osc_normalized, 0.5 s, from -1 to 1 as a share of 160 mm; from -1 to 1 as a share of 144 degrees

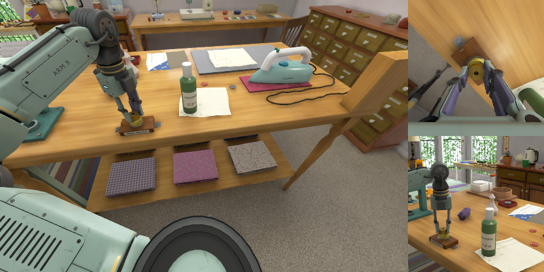R 675 194 69, 0 1 -100, 84 -54 0, 31. Base. Camera 235 -7 414, 67 -7 -74, -10 -100 0

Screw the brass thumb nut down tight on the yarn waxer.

[0.004, -0.004, -0.001, 0.004, 0.003, -0.369, 1.00, 0.000, 0.000, 0.000]
